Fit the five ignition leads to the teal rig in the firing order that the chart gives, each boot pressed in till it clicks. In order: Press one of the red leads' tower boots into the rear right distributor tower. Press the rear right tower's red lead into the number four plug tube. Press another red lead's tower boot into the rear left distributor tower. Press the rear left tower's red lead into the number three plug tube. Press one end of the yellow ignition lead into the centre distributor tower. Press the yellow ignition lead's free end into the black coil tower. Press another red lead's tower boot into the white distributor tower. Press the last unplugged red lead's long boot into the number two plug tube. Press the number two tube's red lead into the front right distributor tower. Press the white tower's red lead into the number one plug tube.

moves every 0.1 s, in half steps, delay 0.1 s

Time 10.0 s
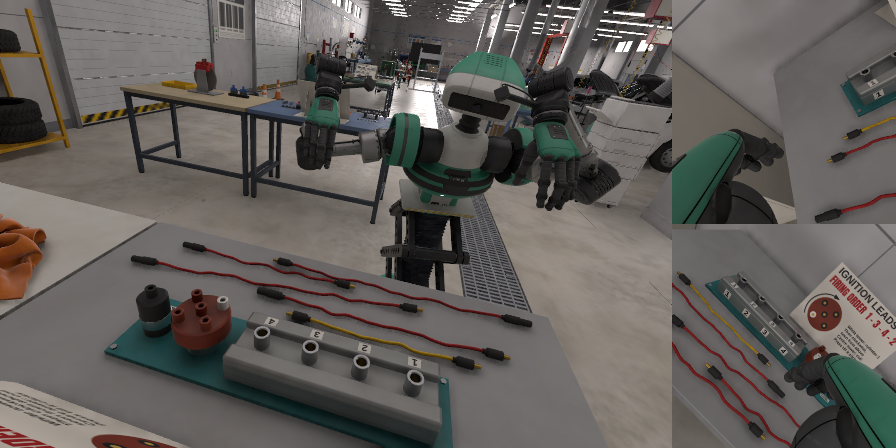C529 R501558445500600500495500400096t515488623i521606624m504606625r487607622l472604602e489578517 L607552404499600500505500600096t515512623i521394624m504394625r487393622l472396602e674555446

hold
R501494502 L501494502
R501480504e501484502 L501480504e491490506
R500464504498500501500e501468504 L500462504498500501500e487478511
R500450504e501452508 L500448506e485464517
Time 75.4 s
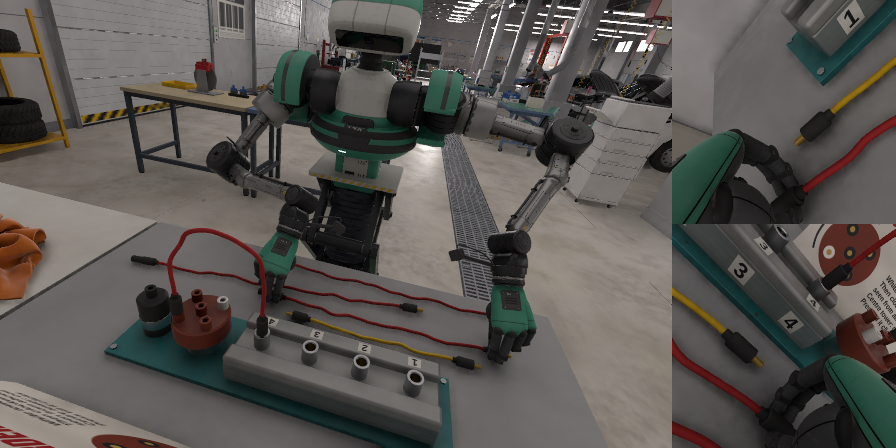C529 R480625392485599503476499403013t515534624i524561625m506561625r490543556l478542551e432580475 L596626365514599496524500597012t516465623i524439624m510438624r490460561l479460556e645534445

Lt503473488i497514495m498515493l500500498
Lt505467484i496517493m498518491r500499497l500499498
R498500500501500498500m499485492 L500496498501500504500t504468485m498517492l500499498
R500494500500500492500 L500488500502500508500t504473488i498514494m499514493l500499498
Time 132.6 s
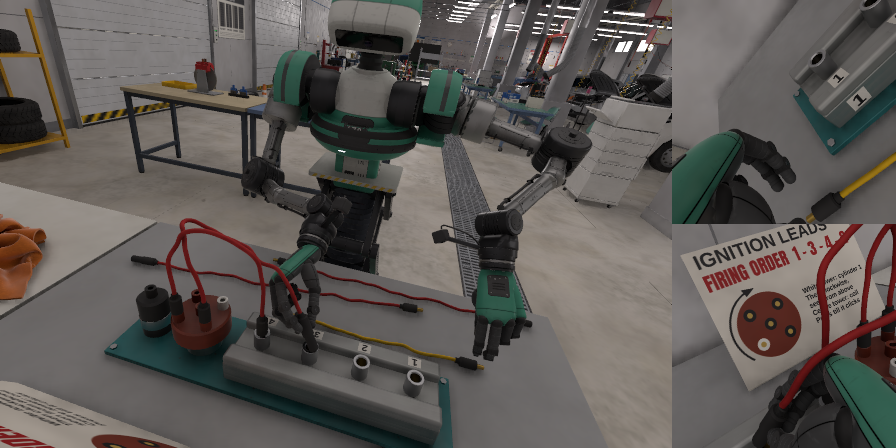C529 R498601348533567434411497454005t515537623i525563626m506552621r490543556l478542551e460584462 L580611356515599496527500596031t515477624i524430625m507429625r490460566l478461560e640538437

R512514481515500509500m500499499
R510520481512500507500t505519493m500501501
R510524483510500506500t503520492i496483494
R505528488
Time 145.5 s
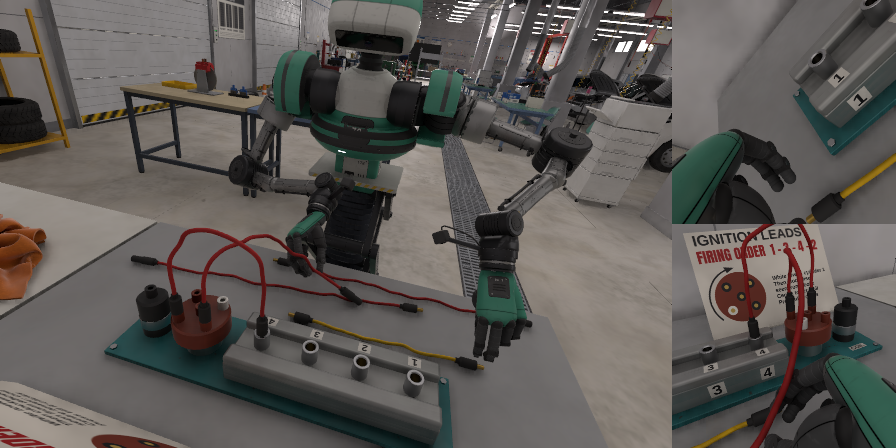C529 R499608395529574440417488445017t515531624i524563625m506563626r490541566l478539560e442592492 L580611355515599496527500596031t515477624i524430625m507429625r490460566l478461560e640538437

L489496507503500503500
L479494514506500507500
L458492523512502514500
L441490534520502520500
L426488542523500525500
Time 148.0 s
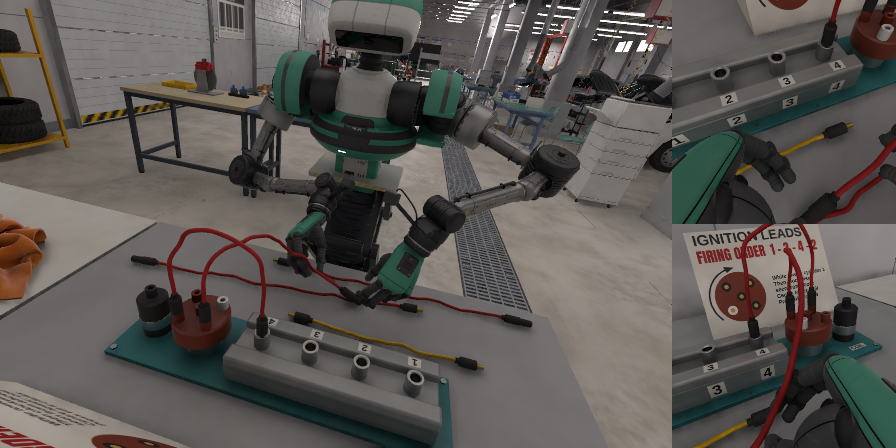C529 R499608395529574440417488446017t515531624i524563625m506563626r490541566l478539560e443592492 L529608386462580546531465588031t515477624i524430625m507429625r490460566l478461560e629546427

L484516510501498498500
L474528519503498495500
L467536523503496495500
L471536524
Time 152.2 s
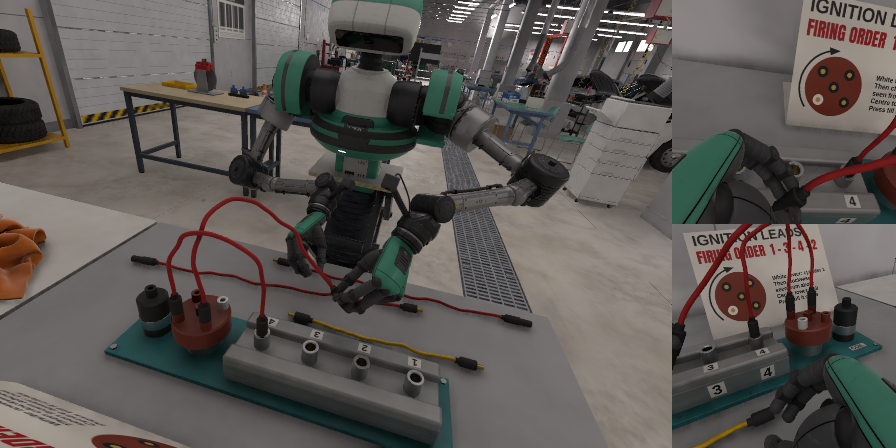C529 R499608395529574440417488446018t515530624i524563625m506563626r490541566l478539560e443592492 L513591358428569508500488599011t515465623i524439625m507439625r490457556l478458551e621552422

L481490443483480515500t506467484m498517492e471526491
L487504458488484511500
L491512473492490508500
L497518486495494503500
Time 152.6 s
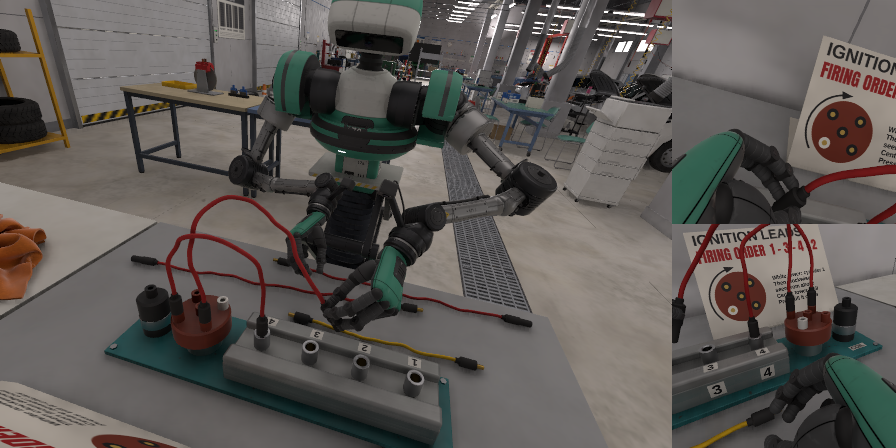C529 R499608395529574440417488446018t515530624i524563625m506563626r490541566l478539560e443592492 L509589346421561491487498599011t515465623i524439625m505439625r490457556l478458551e616557420

L499514494
L500506500
hold
hold
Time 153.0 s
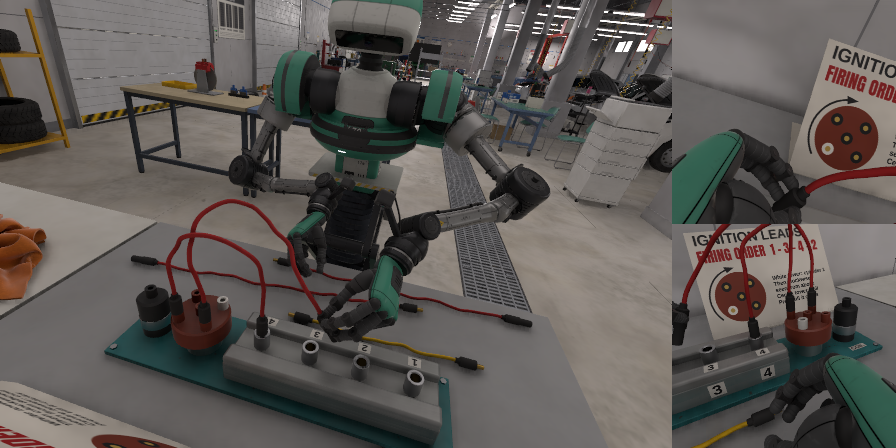C529 R499608395529574440417488446018t515530624i524563625m506563626r490541566l478539560e443592492 L508591344420559488485500599011t515465624i524439625m505439625r490457556l478458551e614560420

L500500500
hold
Lt505468484m501515492
hold
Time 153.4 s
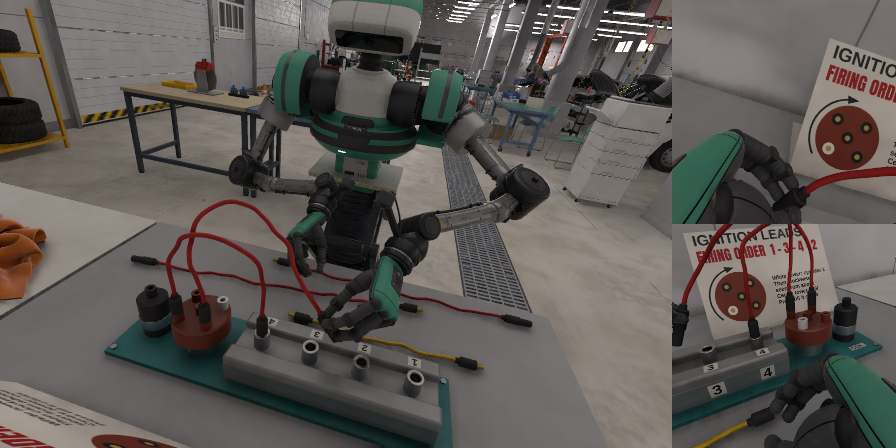C529 R499608395529574440417488446018t515530624i524563625m506563626r490541566l478539560e443592492 L508592344420559488485500599011t515465623i524439625m504439625r490457556l478458551e614560420

hold
hold
hold
hold
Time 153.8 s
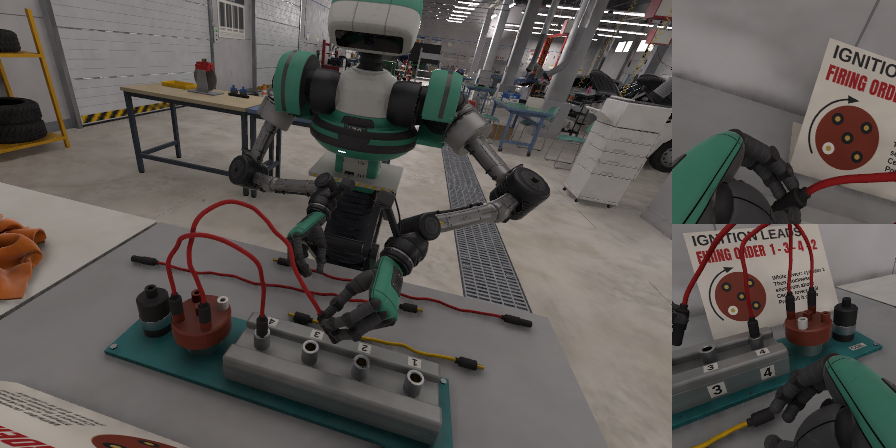C529 R499608395529574440417488446018t515530624i524563625m506563626r490541566l478539560e443592492 L508592344420559488485500599011t514465623i524440625m507439625r490457556l478458551e614560420

hold
hold
hold
hold
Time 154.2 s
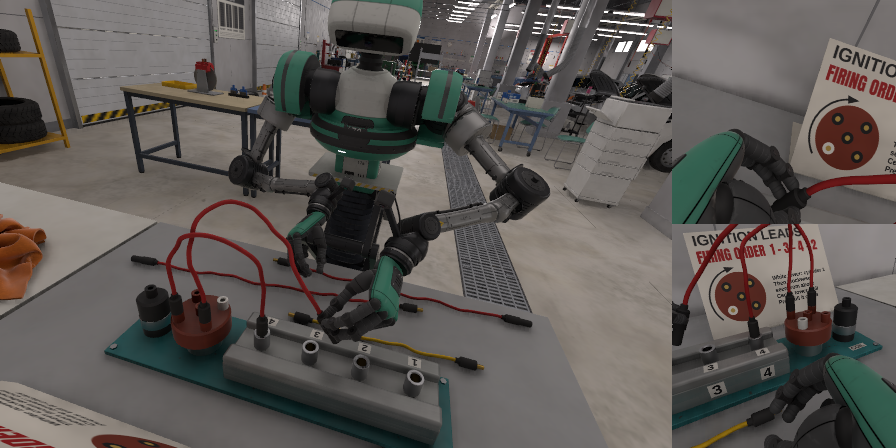C529 R499608395529574440417488446018t515530624i524563625m506563626r490541566l478539560e443592492 L508592344420559488485500599011t514465623i524440625m507439625r490457556l478458551e614560420

Lt507468485i497515494m498517492
hold
hold
hold
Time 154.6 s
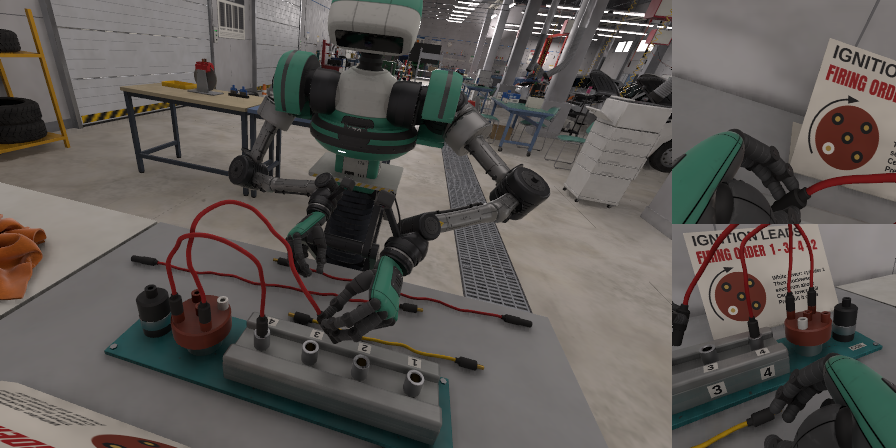C529 R499608395529574440417488446018t515530624i524563625m506563626r490541566l478539560e443592492 L508592344420559488485500599011t514465623i524440625m505439625r490457556l478458551e614560420

hold
hold
hold
hold
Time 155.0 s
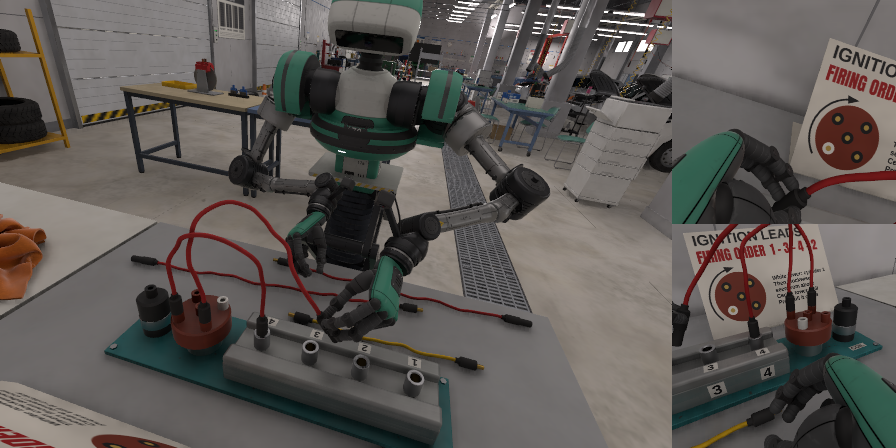C529 R499608395529574440417488446018t515530624i524563625m506563626r490541566l478539560e443592492 L508592344420559488485500599010t514465623i524440625m505439625r490457556l478458551e614560420

hold
hold
Lt506469485m500515492
hold
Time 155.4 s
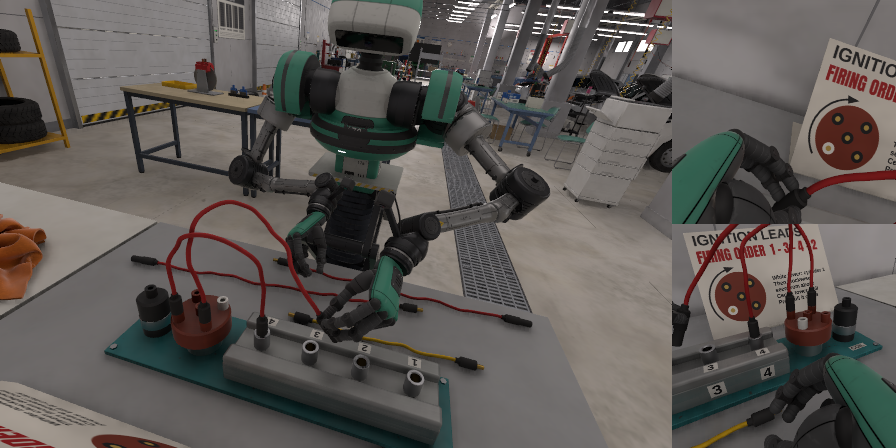C529 R499608395529574440417488446018t515530624i524563625m506563626r490541566l478539560e443592492 L508592344420559488485500599010t515465623i524440625m505440625r490457556l478458551e614560420

hold
Lt506468484i497516493
hold
hold
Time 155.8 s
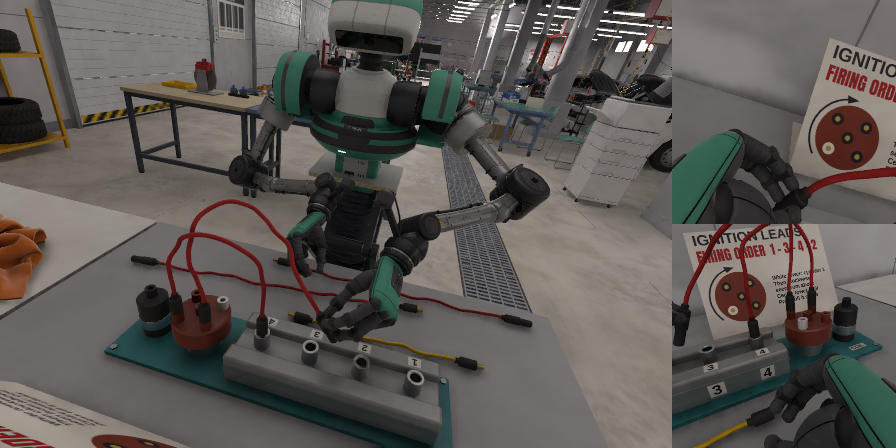C529 R499608395529574440417488446018t515530624i524563625m506563626r490541566l478539560e443592492 L508592344420559488485500599009t515465623i524440625m504440624r490457556l478458551e614560420

L492502502t506467484i497518493m501516492
L484506504t505467483i496519492m501518490
L473512507m500519490
L469514508t503479489i498512495m498509496
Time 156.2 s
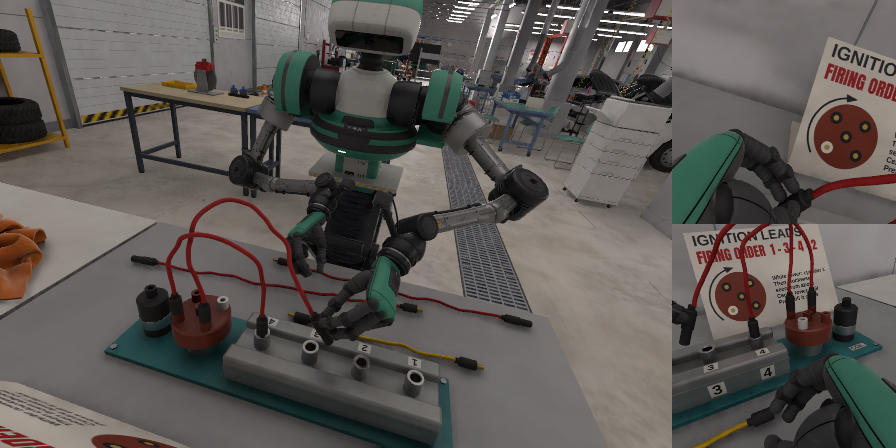C529 R499608395529574440417488446018t515530624i524563625m506563626r490541566l478539560e443592492 L507592344420559488485500599000t517452619i523446623m507448621r490457556l478458551e613560420

L473514507t502484492i500511496m497507497
L508496498t499513505i502497502m499494504r500503510l501503509
Lt499503502i499500500m500499502r500502509l501503508
Lt501491496i498506497m500504498r500501504l500501503
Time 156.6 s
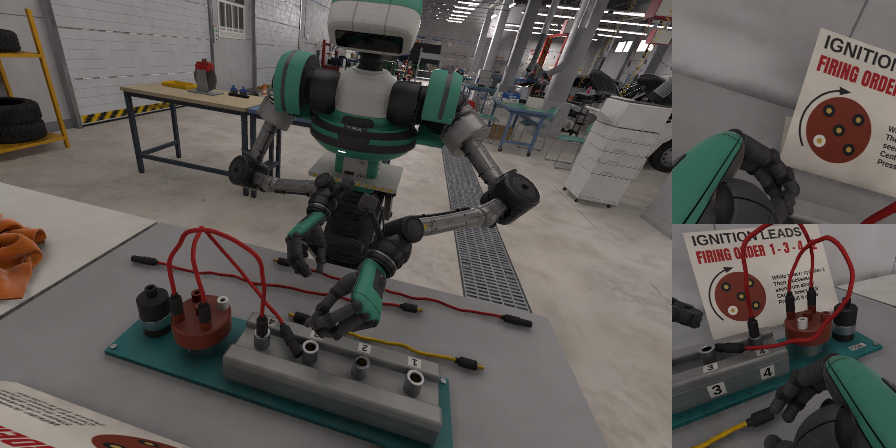C529 R499608395529574440417488446018t515530624i524563625m506563626r490541566l478539560e443592492 L503594345420559488485500599000t517452620i524444624m506448622r490459558l478460553e610563420

Lt503478489i498511495m499511494r500500497l501500498
L498498500m499509495r500500497l501499497
Lt499512504i501497502m501494503r500501503l500500502
Lm501492504r500501503l500500504
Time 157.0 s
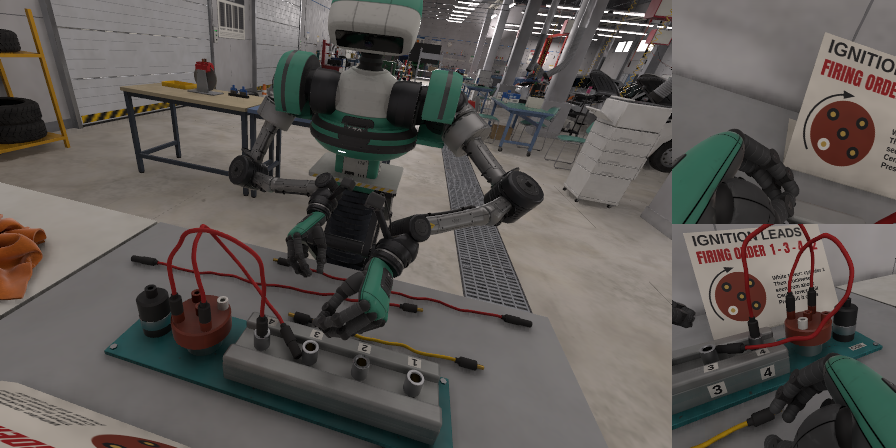C529 R499608395529574440417488446018t515530624i524563625m506563626r490541566l478539560e443592492 L505593345420559488485500599000t516451620i523445624m505450622r490460561l479461556e611562420

Lt499515504i501495501m501490503r500501503l500500503
Lt499514502i500490501m500488501r500500502l500500502
L500498500t500513500i500488500m500488500
Lr500499501
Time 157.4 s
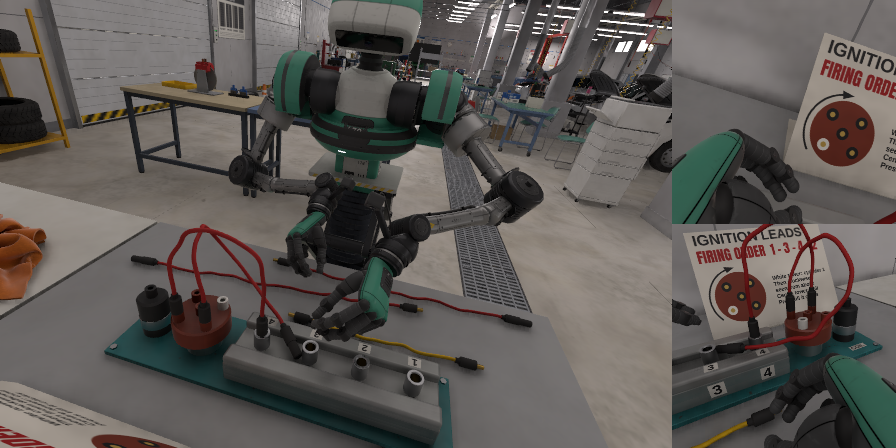C529 R499608395529574440417488446018t515530624i524563625m506563626r490541566l478539560e443592492 L504593345420559488485500599014t515467624i524438625m506438625r490461565l479461559e611562420

L502500501t500505500
L514508507
L523516511
L530518511
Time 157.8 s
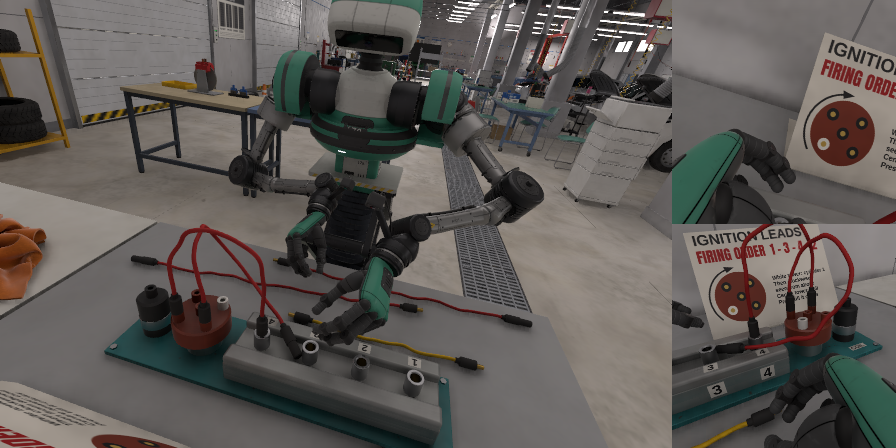C529 R499608395529574440417488446018t515530624i524563625m506563626r490541566l478539560e442592492 L505594345420559488485500599031t515477624i524430625m506430625r490460566l478461560e612562421

L525514510
L516510506
hold
hold
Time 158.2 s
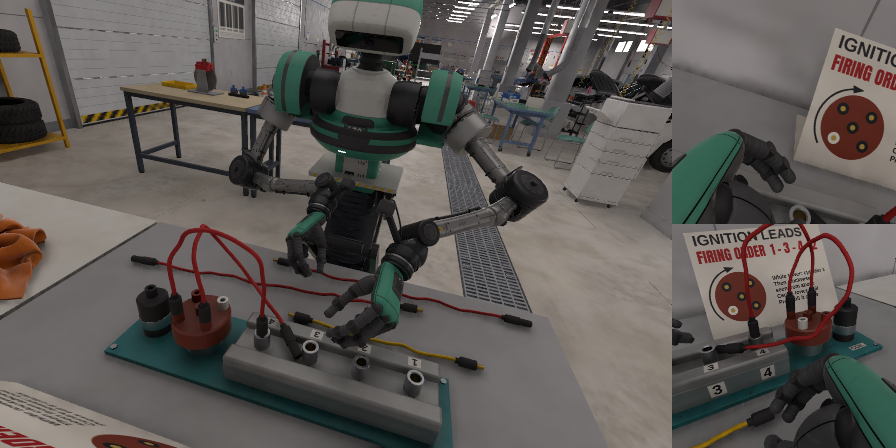C529 R499608395529574440417488446018t515530624i524563625m506563626r490541566l478539560e442592492 L510597347420559488485500599032t515477625i524430625m506430625r490460566l478461560e616562423

hold
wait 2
R497494497496500499500
R493482489488502495500
R486466479479504491500
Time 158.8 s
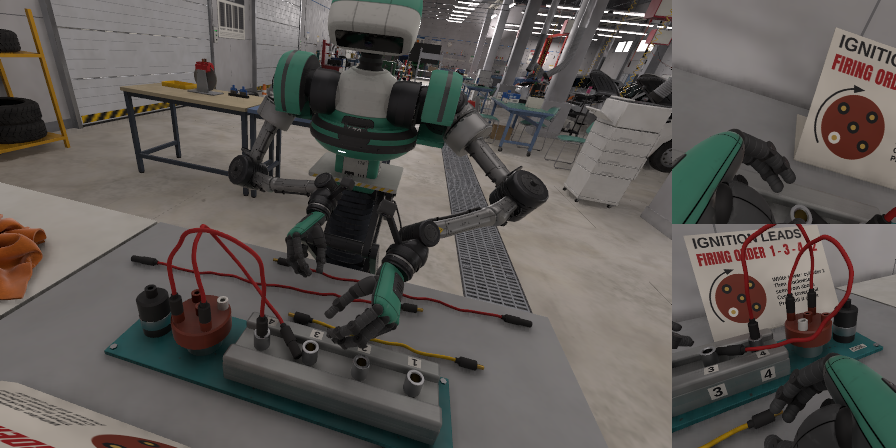C529 R499607394529573438417487446018t515530624i524563625m506563626r490541566l478539560e442592492 L510597347420559488485500599032t515477625i524430625m506430625r490460566l478461560e616562423

R482448471467506486500
R477428467456504482500
R473412468449502478500
R472396472442496476500
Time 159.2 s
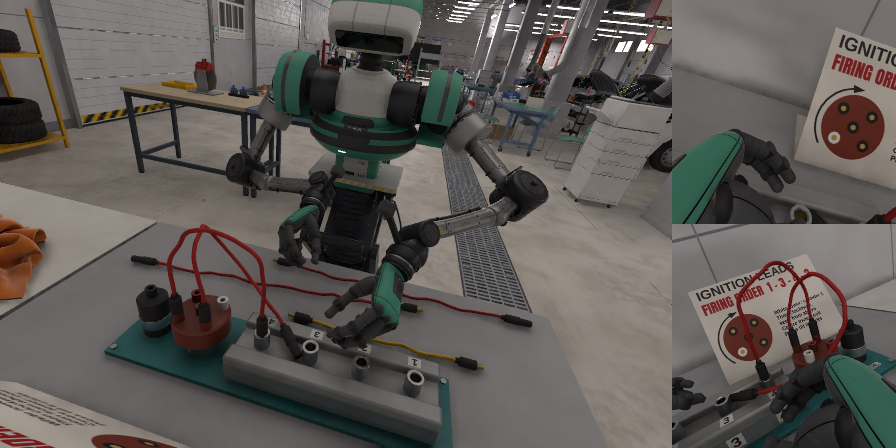C529 R495595387533552421414483452018t515530624i524563625m506563626r490541566l478539560e440592493 L510597347420559488485500599032t515477625i524430625m506430625r490460566l478461560e616562423

R477382481436490475500
R484374494434480478500e474488521
R496374509435470479500e473488525
R509380527440458484500e470484526
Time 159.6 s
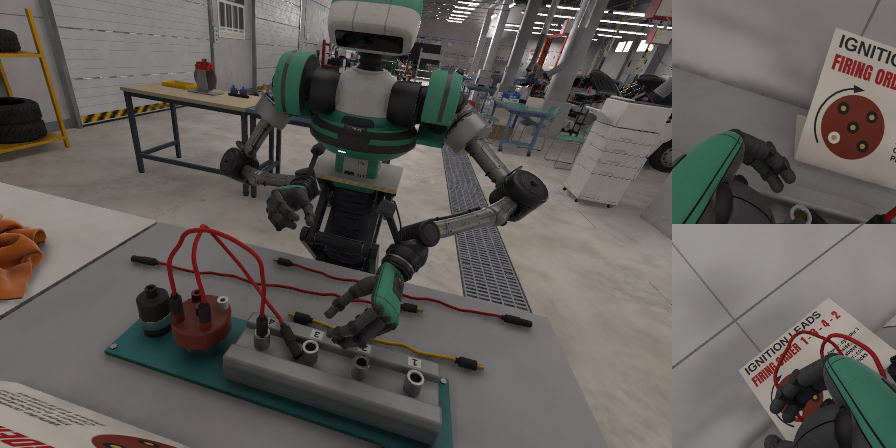C529 R491568384547507412415476453018t515530624i524563625m506563626r490541566l478539560e435589496 L510597347420559488485500599032t515477625i524430625m506430625r490460566l478461560e616562423

R521396542449450493500e465480525
R532418552461442502500e465478525
R539448556476438510500e465476525
R542478558492438518500e465474525
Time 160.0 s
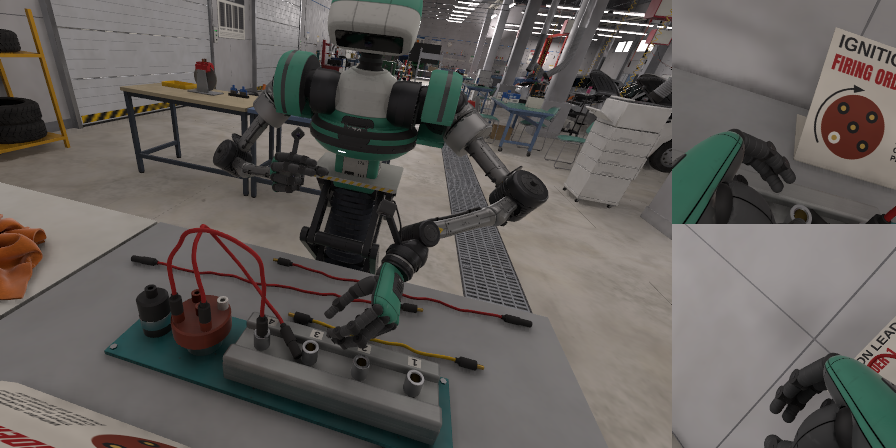C529 R498547393575480437435461435018t515530624i524563625m506563626r490541566l478539560e428585501 L510597347420559488485500599032t515477625i524430625m506430625r490460566l478461560e616562423

R538510552509444529500e467472525
R527538543523454535500e467470523
R507558529535468539500e466466521
R488570518543482541500e468466521
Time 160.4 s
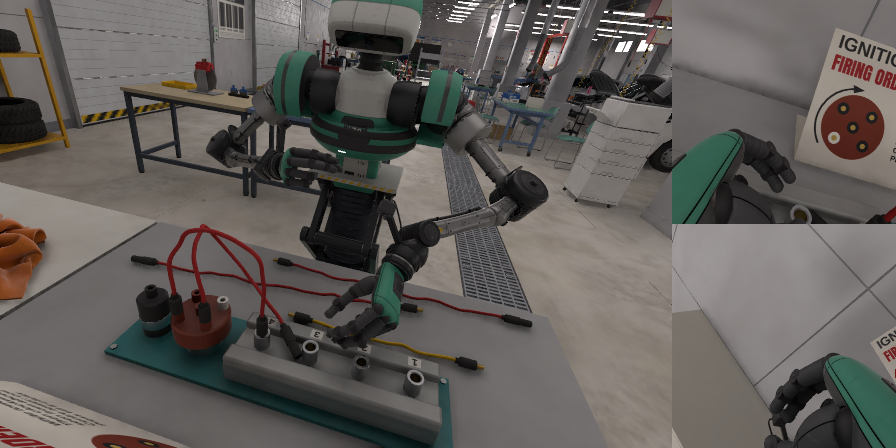C529 R505552404595501469472459413018t515530624i524563625m506563626r490541566l478539560e421580507 L510597347420559488485500599032t515477625i524430625m506430625r490460566l478461560e616562423

R466576505547500540500e471468518
R448574497547512538500e473468517
R431568489544524534500e477470514
R420554487538532529500e481472513
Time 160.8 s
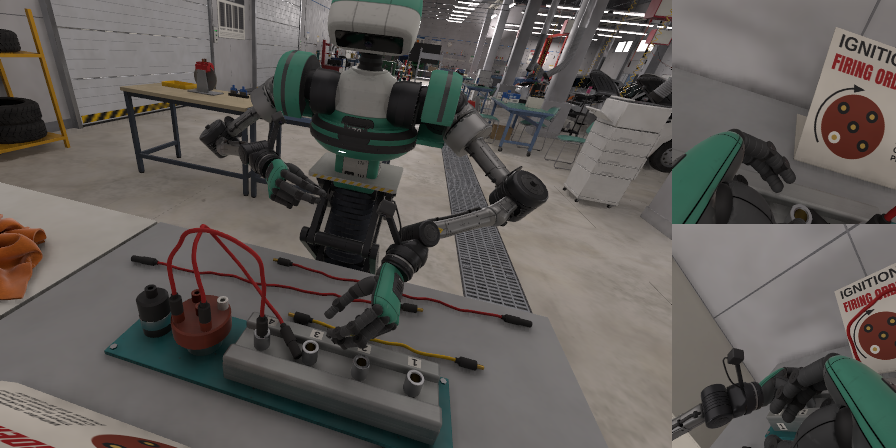C529 R497568405590536474479483404018t515530624i524563625m506563626r490541566l478539560e415574511 L510597347420559488485500599032t515477625i524430625m506430625r490460566l478461560e616562423

R416540486531536525500e483476513
R420528487526536520500e486480510
R429518489519534516500e489482507
R440510493511530512500e491486506
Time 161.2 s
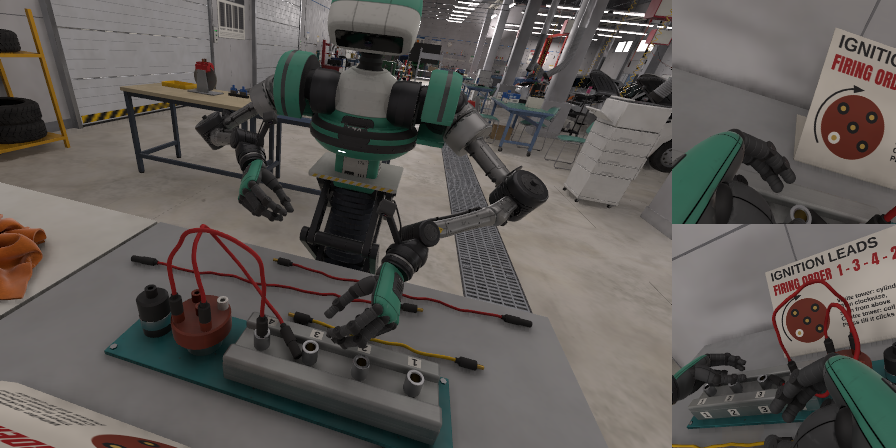C529 R480577402574556463457499410018t515530624i524563625m506563626r490541566l478539560e412568514 L510597347420559488485500599032t515477625i524430625m506430625r490460566l478461560e616562423

R455504495506524509500e495492503
R472502497505514505500
R487500499502506501500
hold
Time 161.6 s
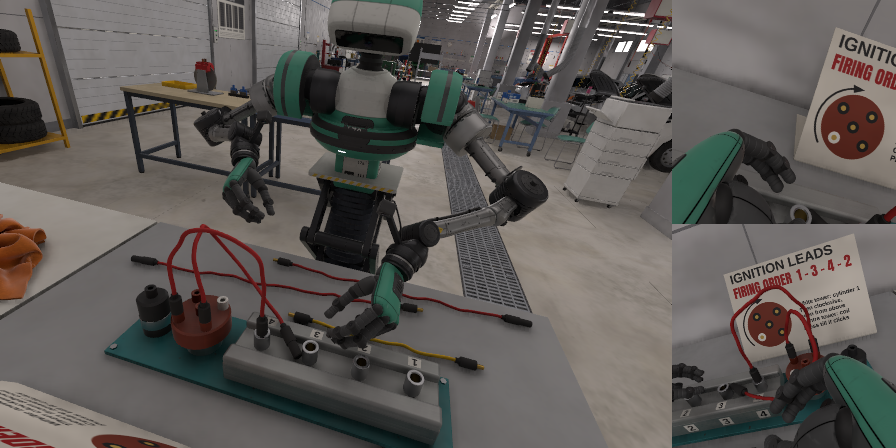C529 R471578401566561456444500417018t515530624i524563625m506563626r490541566l478539560e410566515 L510597347420559488485500599032t515477625i524430625m506430625r490460566l478461560e616562423

hold
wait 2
R503500497499500504500t500498500i500503500m500503500
R505500495499502511500
R508502492498502517500
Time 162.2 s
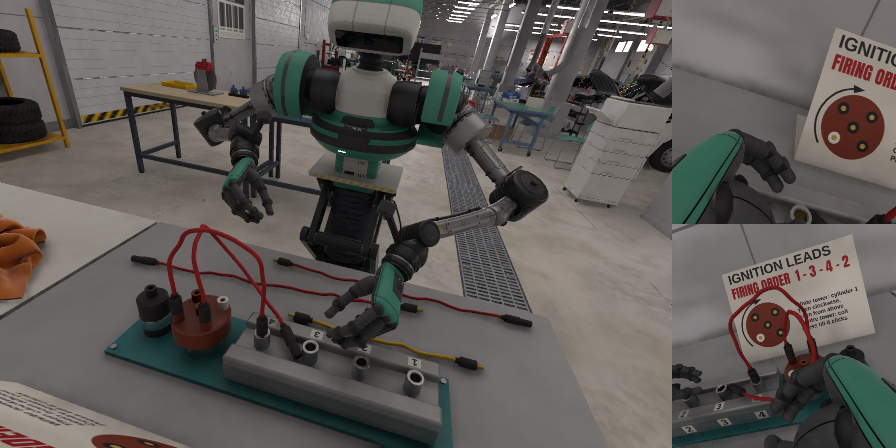C529 R471578401565562456444500417019t515530624i524564625m506564626r490541566l478539560e410566514 L510597347420559488485500599032t515477625i524430625m506430625r490460566l478461560e616562423

R512506489500502523500
R517508485499502529500
R518510483499502535500
R518510483497502538500
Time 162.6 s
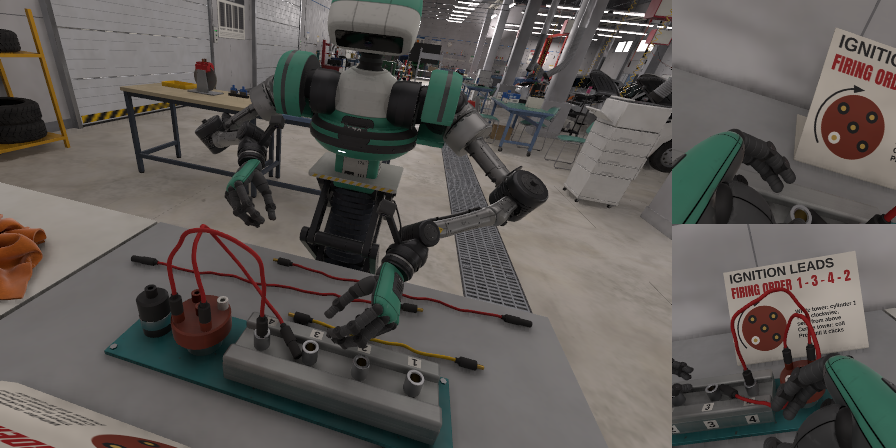C529 R473580398554571454444490418023t515528624i524566625m506566626r490541566l478539560e413571508 L510597347420559488485500599032t515477625i524430625m506430625r490460566l478461560e616562423

R518510483497504536500
R520510482497506536500
R520510482497508536500
R520510482497508536500
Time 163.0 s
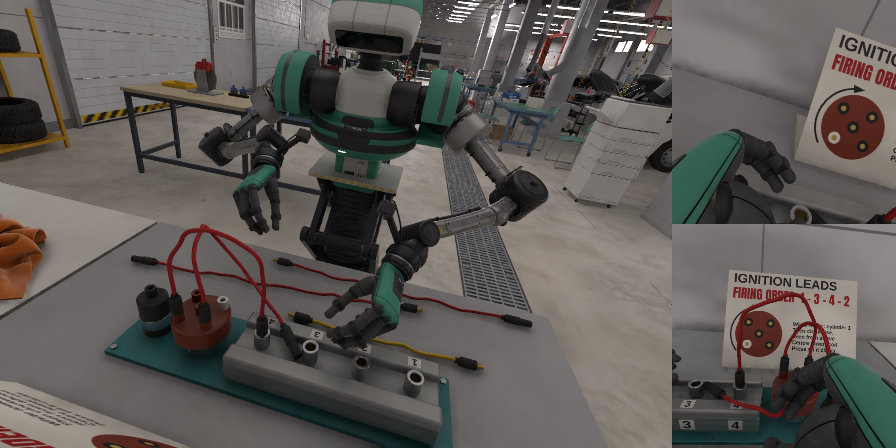C529 R476583394532582452446474420023t515528624i524566625m506566626r490541566l478539560e419577498 L510597347420559488485500599032t515477625i524430625m506430625r490460566l478461560e616562423

R520512482497510536500
R520512482494510534500
R520514482494510534500
R520514482496512534500
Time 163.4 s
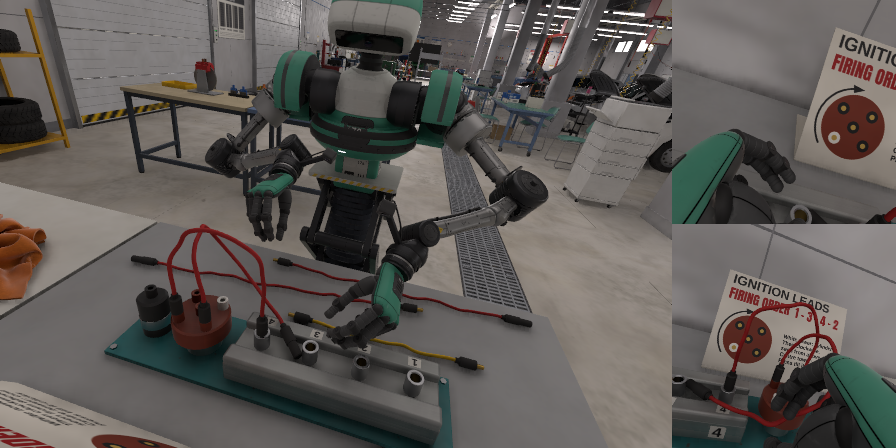C529 R479585391507585448450458424023t515528624i524566625m506566626r490541566l478539560e427582489 L510597347420559488485500599032t515477625i524430625m506430625r490460566l478461560e616562423

R520512482496514534500e540510453
R520514482494516533500e540506455
R520514480494516533500
R519516479493514531500
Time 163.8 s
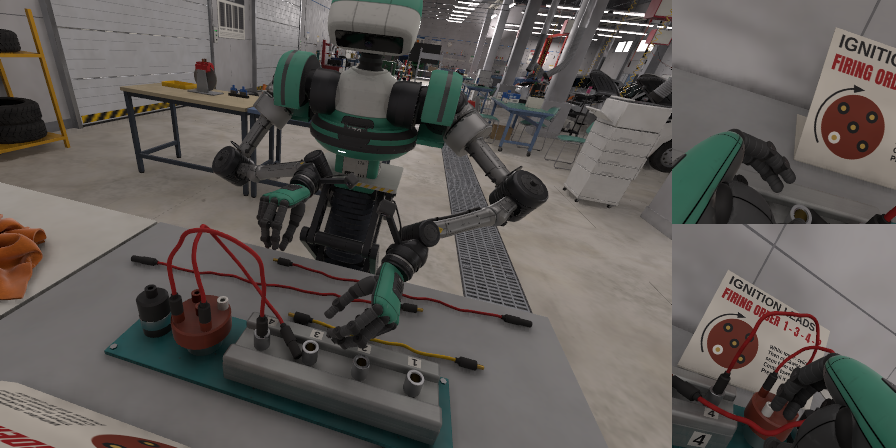C529 R482588387482582446455444430023t515528624i524566625m506566626r490541566l478539560e435584480 L510597347420559488485500599032t515477625i524430625m506430625r490460566l478461560e616562423

R516518475495514528500
R509520471495512522500
R504518468496508516500
R499516471498504509500
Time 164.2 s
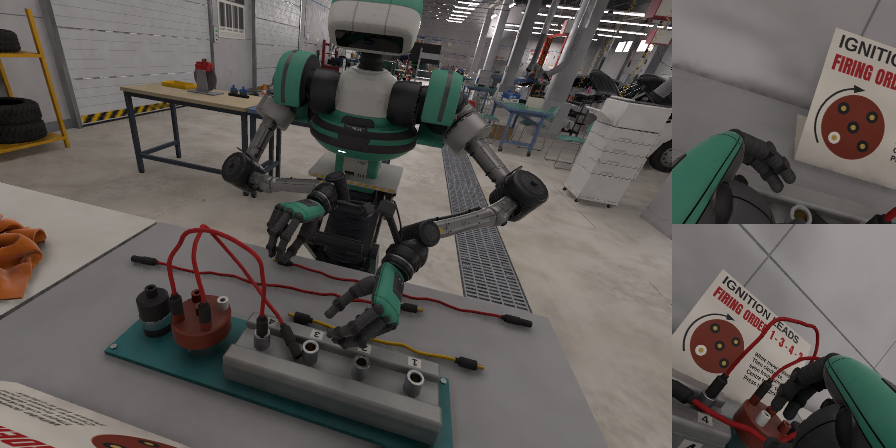C529 R484592381460574446460433437023t515528624i524566625m506566626r490541566l478539560e444585472 L510597347420559488485500599032t515477625i524430625m506430625r490460566l478461560e616562423

R496510478
R497504488
hold
R500500500
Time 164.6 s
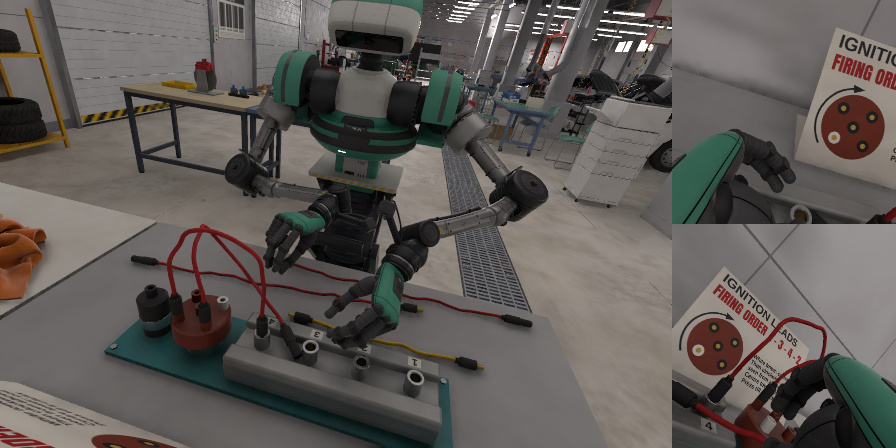C529 R483594377456572446462431438023t515528624i524566625m506566626r490541566l478539560e447585470 L510597347420559488485500599032t515477625i524430625m506430625r490460566l478461560e616562423

hold
hold
R497506495500498500500
R495512487500496500500
R490524476500492502500
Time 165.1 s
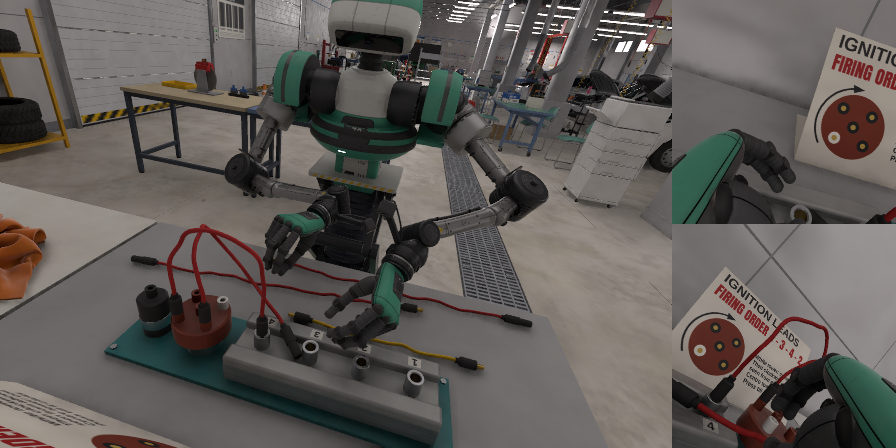C529 R483595376457572446462431438023t515528624i524566625m506566626r490541566l478539560e446585470 L510597347420559488485500599032t515477625i524430625m506430625r490460566l478461560e616562423

R486532469500490502500
R483534467500490500500
R484532471500492500500e489492497
R486528477
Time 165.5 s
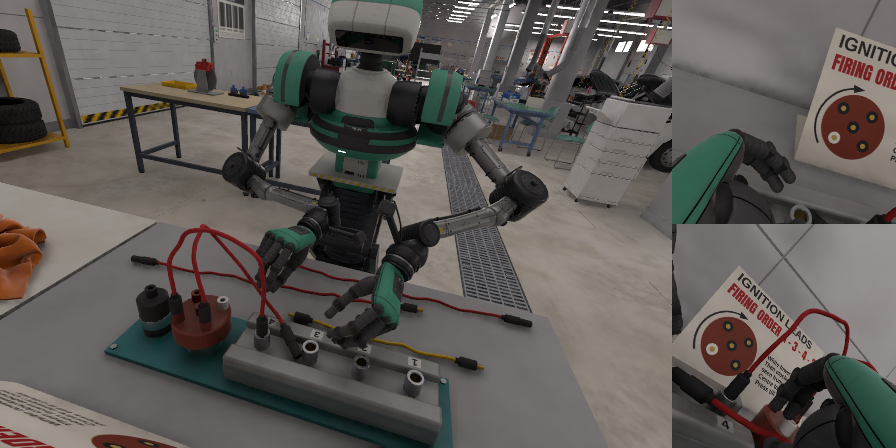C529 R480601370460572444467431436023t515528624i524566625m506566626r490541566l478539560e445584470 L510597347420559488485500599032t515477625i524430625m506430625r490460566l478461560e616562423

R489522480
R492514485
R494508491
R497504497
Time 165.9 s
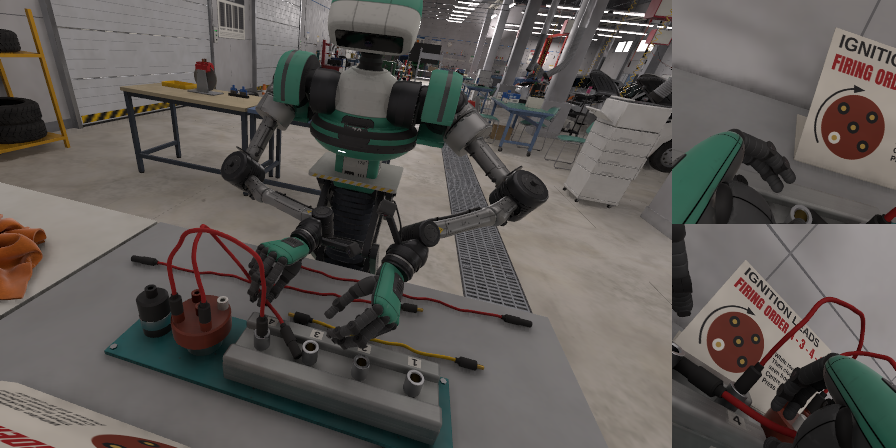C529 R478606366460572443468431435023t515528624i524566625m506566626r490541566l478539560e444584470 L510597347420559488485500599032t515477625i524430625m506430625r490460566l478461560e616562423

hold
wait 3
Rt500505500i500496500m500494500
hold
Rt500505500i500495500m500494500
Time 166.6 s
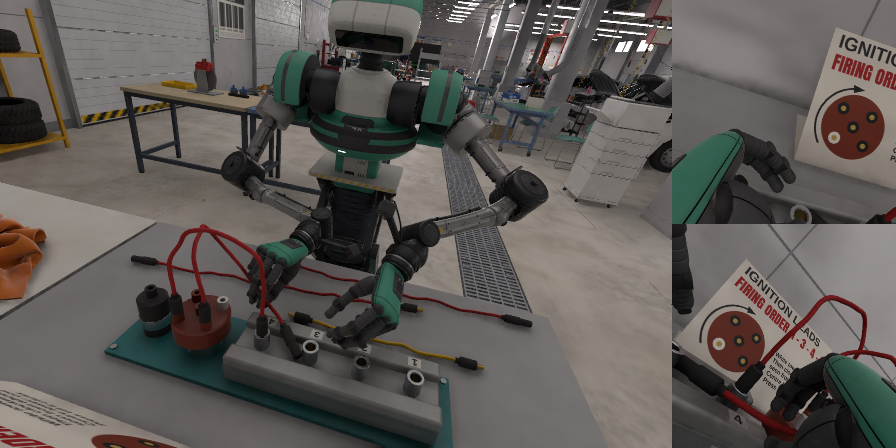C529 R478606366460572443468431435018t515530624i524564625m506563626r490541566l478539560e444584469 L510597347420559488485500599032t515477625i524430625m506430625r490460566l478461560e616562423

Rt500504500i500495500m500494499
Rt500504500i500495500m500494500
Rt500504500i500495500m500495500
Rt500504500i500495500m500495500
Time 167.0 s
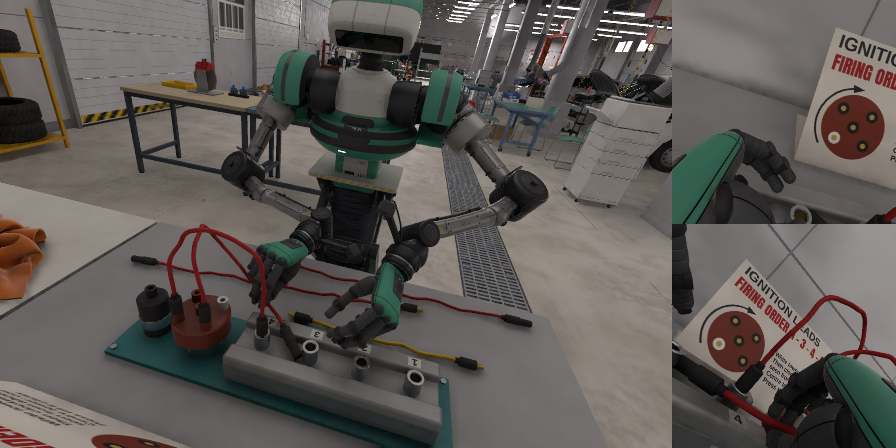C529 R478606366460572443468431435006t515536624i524558625m506555625r490541566l478539560e444584470 L510597347420559488485500599032t515477625i524430625m506430625r490460566l478461560e616562423

Rt500504500i500495500m500494500
Rt500504500i500495500m500495500
Rt500505500i500494500m500495500
Rt500507500i499493499
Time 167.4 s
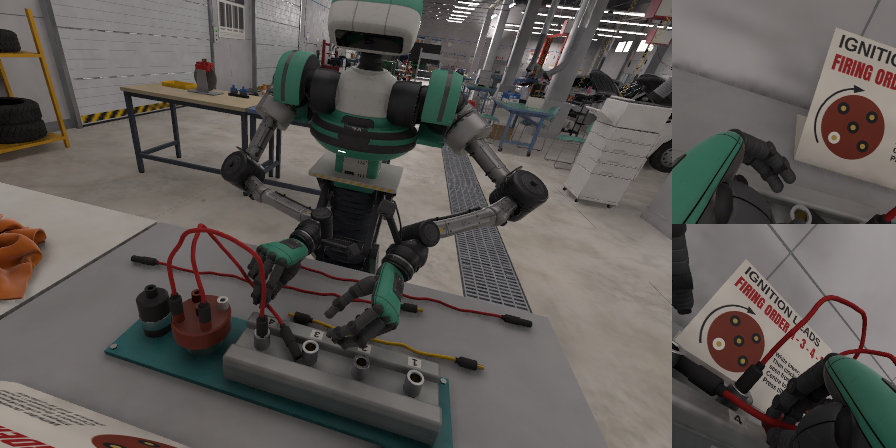C529 R478606366460572443468431435000t515537625i525554626m506550626r490541566l478539560e444584470 L510597347420559488485500599032t515477625i524430625m506430625r490460566l478461560e616562423

Rt501512496i498493497m499494497
Rt503531486i495484493m498486491r500500498l501501498
Rt506544475i492476489m497478486r500500497
Rt507547471i491475487m497478484l501500497
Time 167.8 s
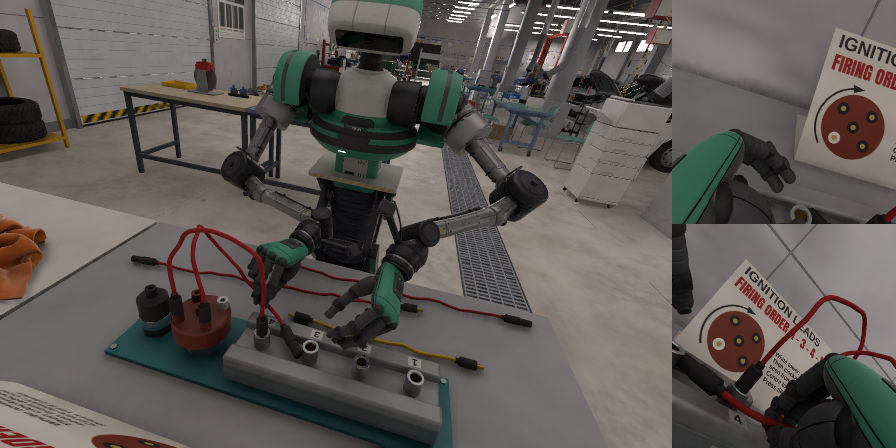C529 R478606366460572443468431435000t515539625i526552626m506547625r490541565l479539559e444584470 L510597347420559488485500599032t515477625i524430625m506430625r490460566l478461560e616562423

Ri491476488m497479486r500500497l500500498
Rr500500497l500500498
Rt508545472r500500497l500500498
Ri492475487r500500497l501501498
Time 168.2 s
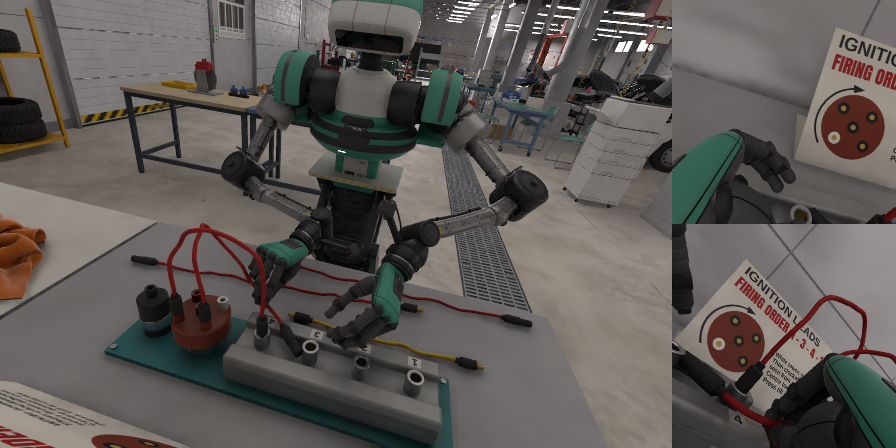C529 R478606366460572443468431435000t513540625i525552626m506546624r490541561l479540556e444584469 L510597347420559488485500599032t515477625i524430625m506430625r490460566l478461560e616562423

R500496502500500498500l500501498 L504496501498502499500
R499488502500500494500r500501497l500501498 L511492503497502497500
R498476507501502487500l500500498 L527482508494504493500
R496464509501502479500l500501498 L543472514491506490500
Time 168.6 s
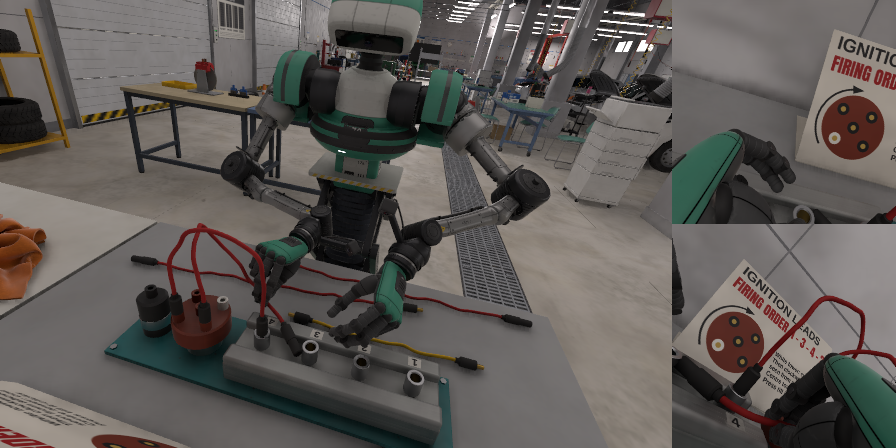C529 R478605366462573443465432435000t514540625i525552626m506546624r490541558l479541553e444584470 L512596348421560488486501599032t515477625i524430625m506430625r490460566l478461560e617562424

R499456511501502473500r499501499 L554464517488508486500
R499452513504504468500l500501499 L557462521486510485500
R503456514510502466500r500501499e493496498 L552466524485510481500
R507466511514500467500r500501499e495494495 L542474526482510480500
